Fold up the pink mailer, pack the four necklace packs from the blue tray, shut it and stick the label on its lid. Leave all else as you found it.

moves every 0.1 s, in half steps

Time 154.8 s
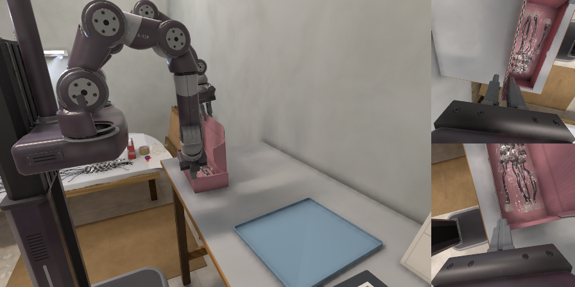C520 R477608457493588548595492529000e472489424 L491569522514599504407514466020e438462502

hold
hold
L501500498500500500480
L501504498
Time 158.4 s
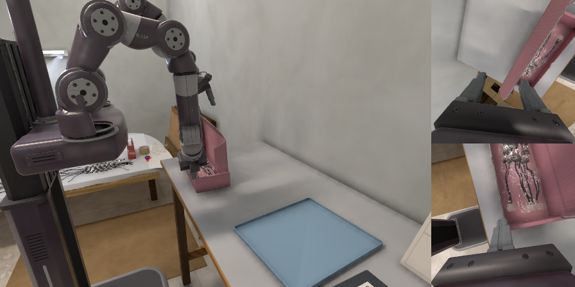C520 R478608457494588548595491529000e472489424 L491557525528595510424529442072e428453500

L523494516487478519500
hold
hold
hold
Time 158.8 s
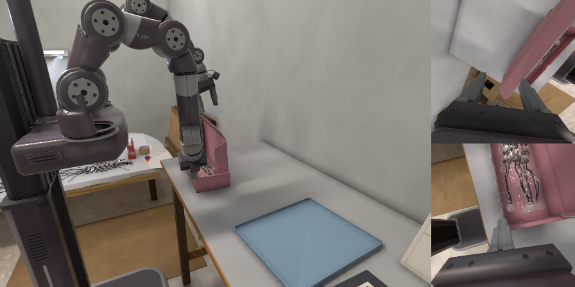C520 R478608457494588548595491529000e472489424 L493557526522597508426522436072e432456502

hold
hold
L500500500
L500500500
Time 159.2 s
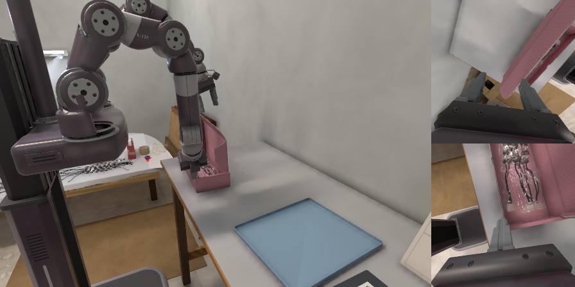C520 R478608457494588548595491529000e472489424 L493557526522597508426522436072e432456502

hold
hold
L501508496501500498500
R497506497 L502516494501502498500
L502522494502504499500
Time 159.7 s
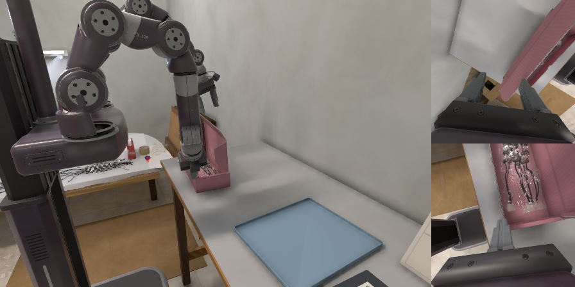C520 R478608457494588548595491529000e472489424 L494559526523597508426522437072e433457502

R495508497 L499520496
L493518494501502498500
L488516493
L478524490499504502500
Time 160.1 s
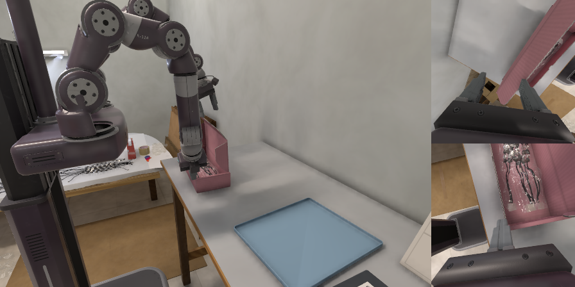C520 R477609457493588548595492529000e472490424 L493563525524597508425524438072e434458502

L471536486501508504500
L477544484500516508500
L488546484501524513500
L499548487500528516500
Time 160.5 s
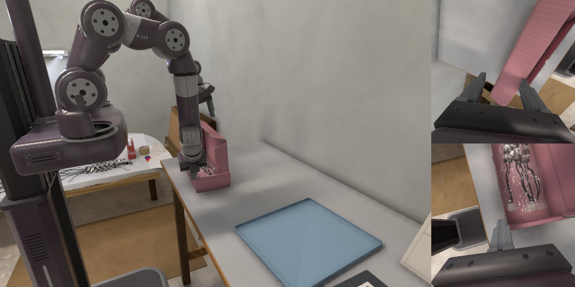C520 R477609457493588548595492529000e472490424 L488570522518598506417518447073e436461503

L507548489498530516500
L511546490499528512500
L510540492500524506500
L505526495500514500500
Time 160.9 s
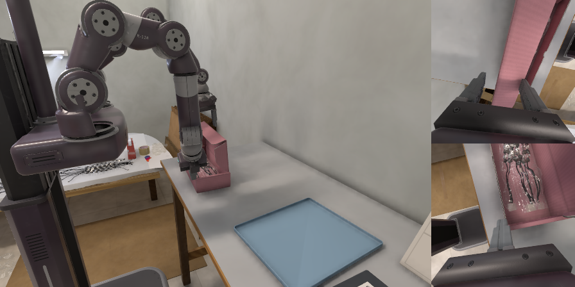C520 R477609457493588548595492529000e472490424 L490579521508600503407509465073e443469504

hold
L501502498
L501502498501500498500
hold
hold
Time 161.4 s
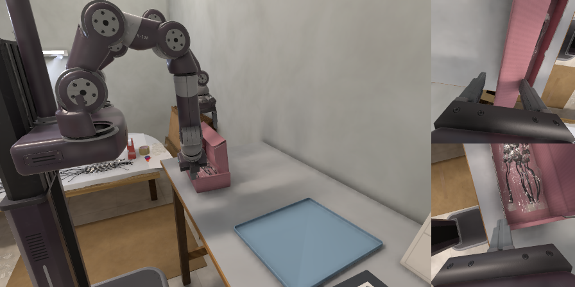C520 R477609457493588548595492529000e472490424 L490580520509600503406509467073e444470504

L499502498501500498471
L484508491502500494500
L468518487
L460530485497500503500
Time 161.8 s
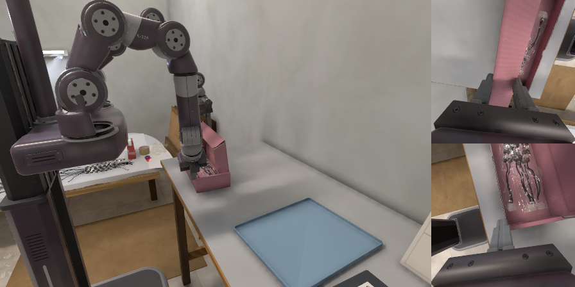C520 R477609457493588548595492529000e472490424 L486583519511599503406511468044e443468504

L460540485494500513500
R498504499 L462542486498500508500
L466538487502500494500
L471532486504500485500
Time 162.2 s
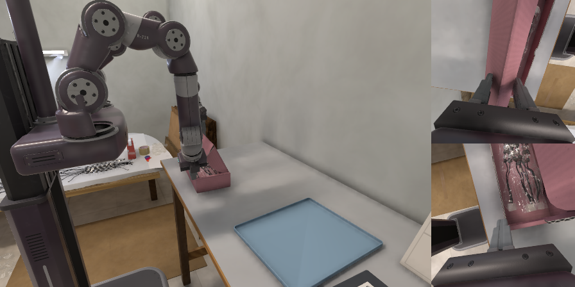C520 R477609457493588548595492529000e472490424 L479590516510599503406510468045e444471504

L478526490507498481500
L484518498509498484500
L486516496504500486500
L488514493501500488500
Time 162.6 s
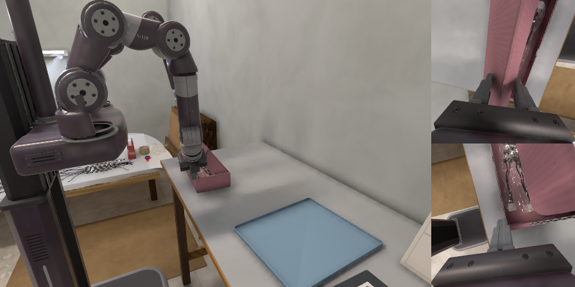C520 R477609457493588548595492529000e472490424 L476593515522597508408524468045e443471504

R499498498 L487516494502500486500
R500476494 L487520494505500483500
R503450482 L487524494508500477500
R513436460 L485524494509500475500
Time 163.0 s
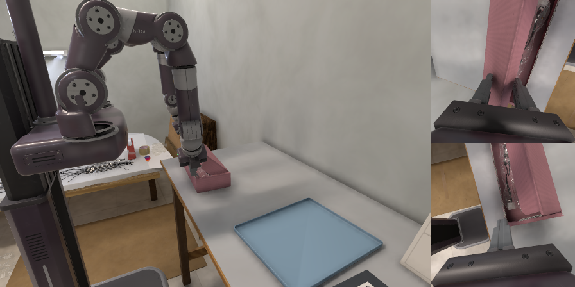C520 R478602454493588547595492529000e471485422 L474597515537592512413539470045e443474504

R520432441 L485524494509498475500
R525430430 L487524494508498477500
R522436435 L491522495508500479500
R511462459 L491522495508500479500
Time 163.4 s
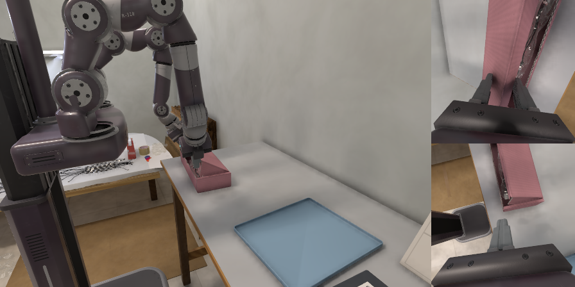C520 R483588441493588548596492528000e472471410 L472601514552583518421555473045e445483505

L491520495505500483500
R498498499 L488518497499500498500
L490512497494500515500
L490508497492500523500
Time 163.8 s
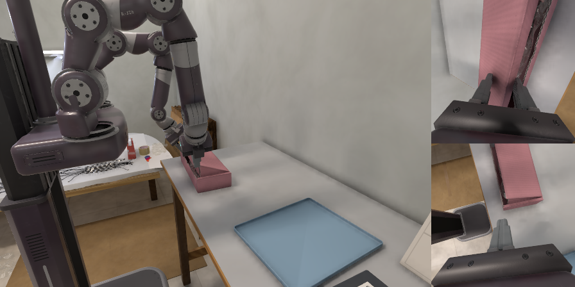C520 R483588441493588547595492529000e472470409 L470604513551584517421554473045e447488506

L492504498491500525500
L494504498492500523500
L496502499492500523500
L496504499491500525500
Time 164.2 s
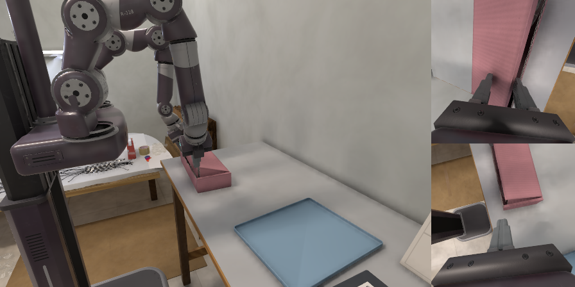C520 R483588441493588547595492529000e472470409 L470604513538592512413539470045e446483505

L496504499491500525500
L494506500491500525500
L494506500492500523503
L494506498492500523500
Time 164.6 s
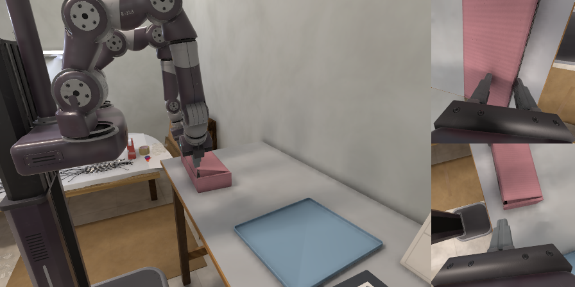C520 R483588441493588547595492529000e472470409 L469605513522597507408523468049e446480506

L494508498492498521500
L492508498493500519500
L494506498496500515500
L496504501496500514505
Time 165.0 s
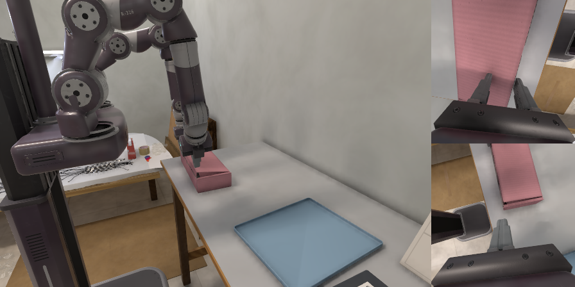C520 R483588441493588547595492529000e472470409 L468606513510599503406510467054e449481506

L493508504498500514500
L492512500494500515500
L493516496491500516500
L495516495491500516500
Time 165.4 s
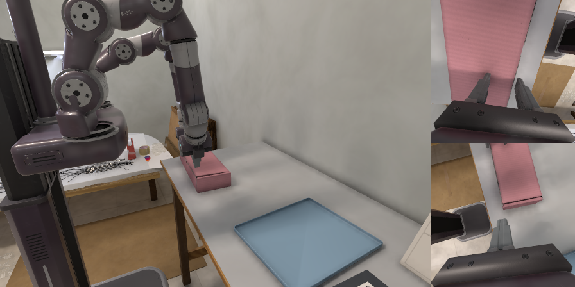C520 R483588441493588547595492529000e472470409 L467609513499600499405498467054e452483507

L495510497495500511500
hold
hold
R514500510485500494500 L495486497
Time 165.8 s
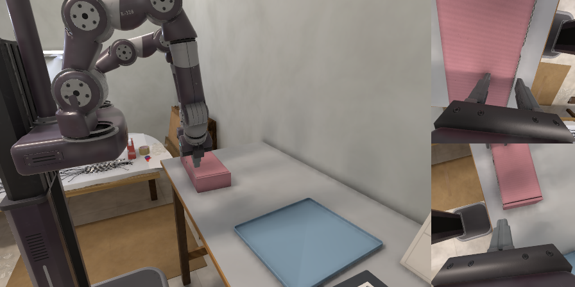C520 R483588441493588546595492529000e472470409 L467609512496600498406496467054e452484508

R530498520470500488500 L493466504498500501460
R534496526462498486500 L485450548493498494460
R531496525465498484500 L471446592489498487461
R518496517478500490500 L464446612486498482500
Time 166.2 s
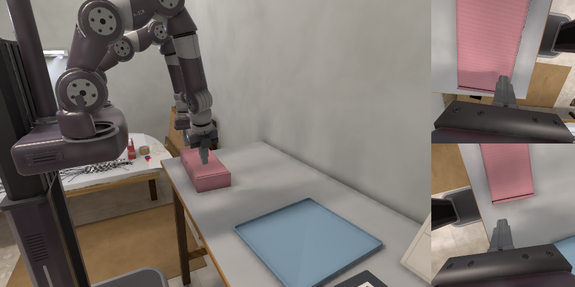C520 R490588446502597523594490532000e470466421 L463599525502600492406500467000e444477515

R506496508 L461446616487498480500
L462446612488498482500
L466448603490498483500
L479468563
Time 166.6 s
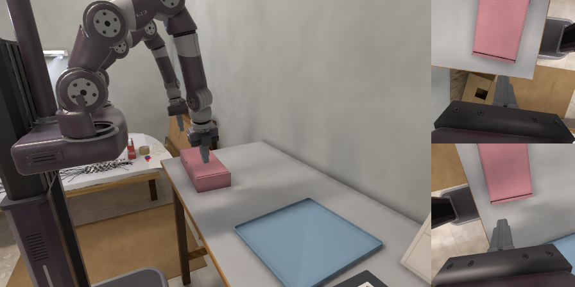C520 R491587446503598522594490532000e471465423 L456588548516597484407510465000e427471531

L491488525499500498500
hold
hold
hold
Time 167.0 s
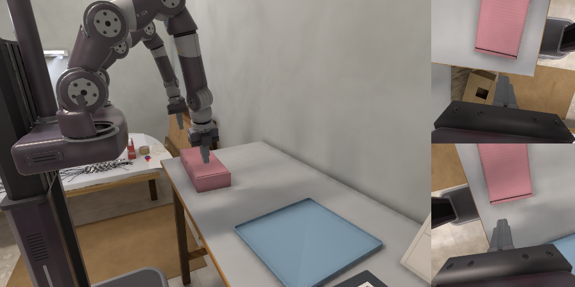C520 R491588446502598522594491532000e471465423 L456588549516597484407509465000e425471533

hold
L497498495
hold
hold
hold
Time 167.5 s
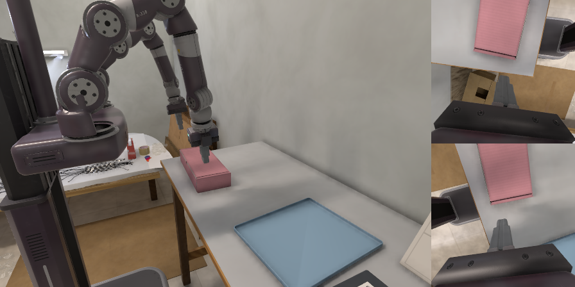C520 R491587446503598522594490532000e471465423 L455588549516597484407509465000e425471532

B500496500
B500484500
B500468501
B500455501
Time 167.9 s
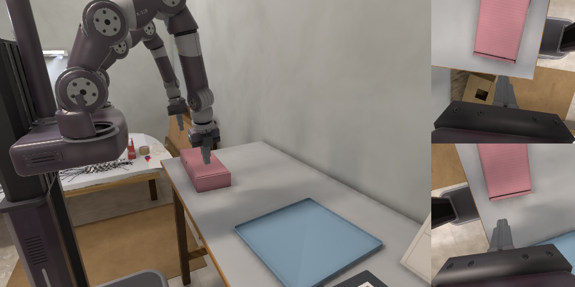C520 R493587442503598521594490532000e473465417 L457588544516597483407509465000e427470526

B500449501
B500450500
B500457500
B500470501
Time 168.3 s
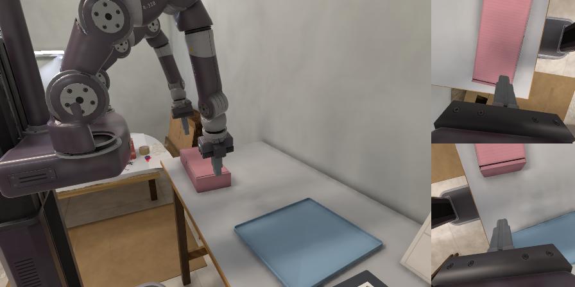C520 R502588421502597522594491532000e481465398 L466587523516598484407509465000e435471508

B500487501
hold
hold
hold
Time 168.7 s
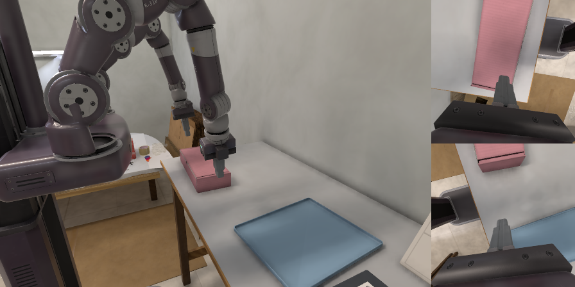C520 R503587419503598522594490532000e483465396 L467588522516597484407509464000e437471505

hold
hold
hold
hold
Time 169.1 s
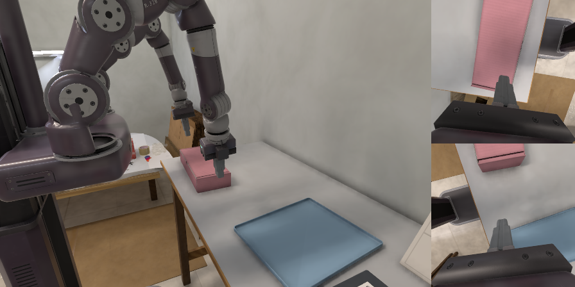C520 R503587418502598522594491532000e483465396 L467587521516597484407509465000e437471505

hold
hold
Re489506493 Le502502501
Re480508488 Le504502501
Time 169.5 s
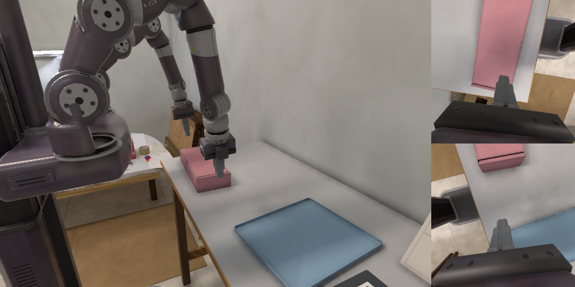C520 R503588419502598522594491532000e482466395 L467588521516597484407509464000e437471505

R499498498e478510488 Le504500501
Re478510488 Le503500503
Re477512486 Le503500503
Re475514485 Le503500503
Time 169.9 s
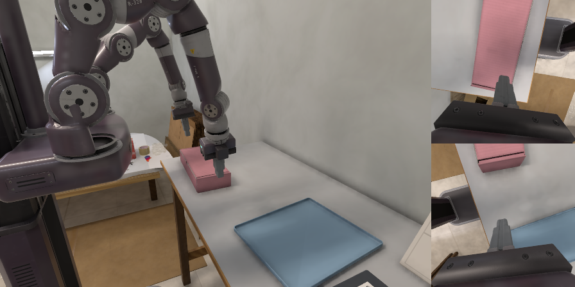C520 R503588419502598522594491532000e477468392 L467588521516597484407509465000e437470505

Re473516484 Le501500504
hold
R510496472497502495540
R530492421487506486540
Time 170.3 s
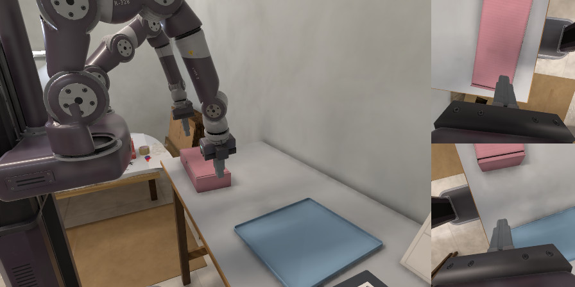C520 R504587417504598521594490532002e473470389 L467588521516597484407509464000e437470505

R544488383480508480540
R547488372479508478510
R543494379485512471500
R539506393495520464500
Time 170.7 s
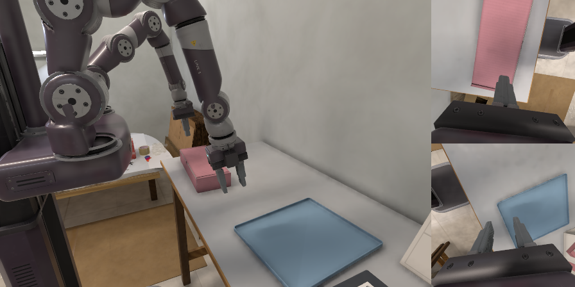C520 R513585392521597508594478527044e475465380 L467588521516597484407509464000e437470505

R535514402501524459500
R532514403501526457500
R532512403501528457500e587500470
R536512404501528457500
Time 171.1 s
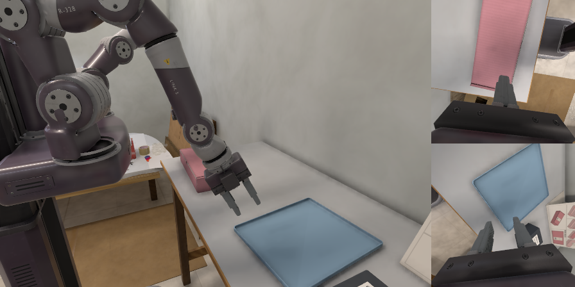C520 R520587373549587503586451510044e467473370 L466587521516597484407510464000e437471505

R542518399498532454500
R535518400496532453500
R526508403495532455500
R524506405495532455500
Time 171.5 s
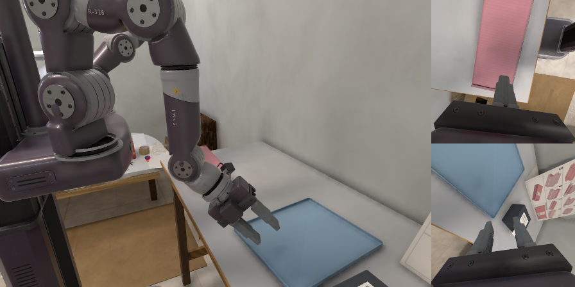C520 R529591353573567490567426493044e477484361 L467588521516597484407509465000e437470505

R529512406498516462500e523570436
R533518416500486477500
R532522420502466486500
R528522420501458490500
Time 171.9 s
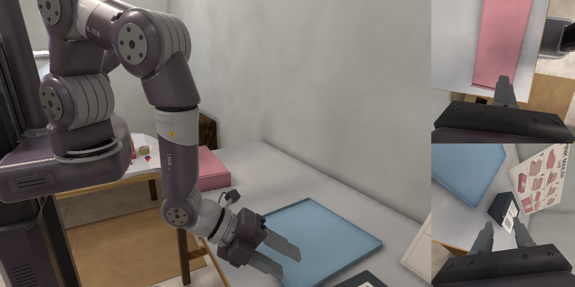C520 R536595336585552494552415495044e479496343 L467588521516597484407509464000e437470505

R526524420501454490500
R525524422501454490500
R525524424500456492500
R524524426500456492500
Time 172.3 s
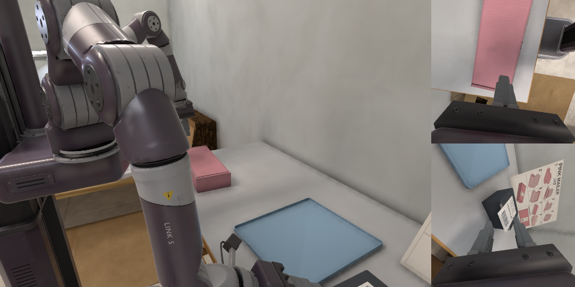C520 R542600319586546523545411511044e477509322 L467587521516597484407509464000e437470505

R516520440500464494500
hold
R497498495
hold
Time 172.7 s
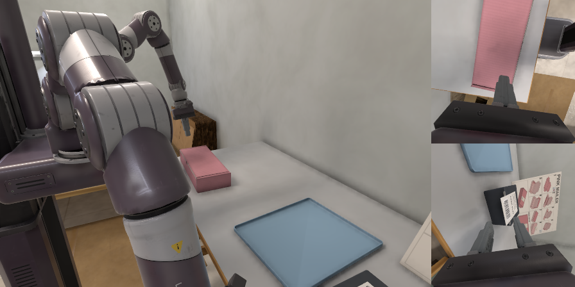C520 R544603311582544537540410517044e476517315 L467587521516597484407509465000e437470505

hold
hold
hold
R499498502
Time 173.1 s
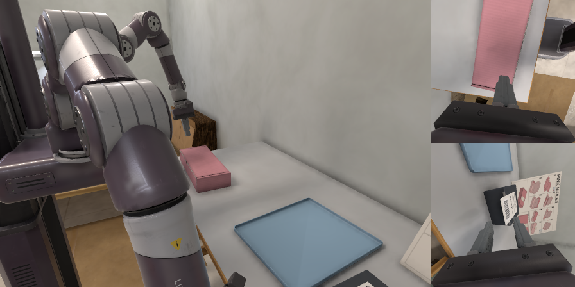C520 R544603311582544536540410517044e476517315 L467587521516597484407509465000e437470505

hold
hold
hold
R525502523
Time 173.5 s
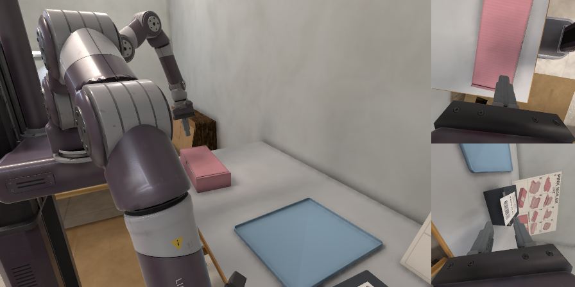C520 R545603312582544536540410517044e477517315 L467587521516597484407509465000e437470505

R550504545
R555502544
R542500528
R522498512
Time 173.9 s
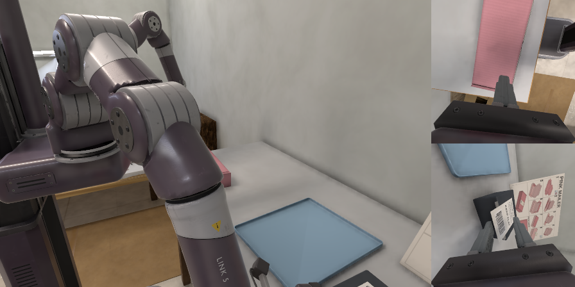C520 R555604320582544536540410518044e483518320 L467588521516597484407509465000e437470505

hold
hold
R498498499500500500460
R499498502500500500460
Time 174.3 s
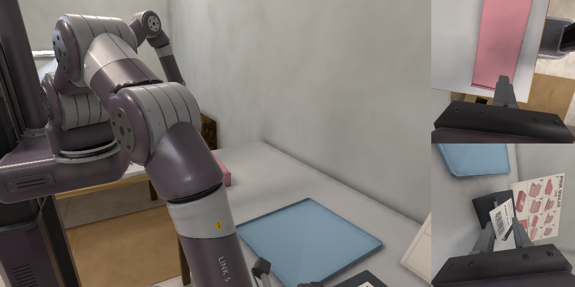C520 R555604319582544536541410517024e484518321 L467587521516597484407509465000e437470505

R499498502500500500461
hold
hold
hold
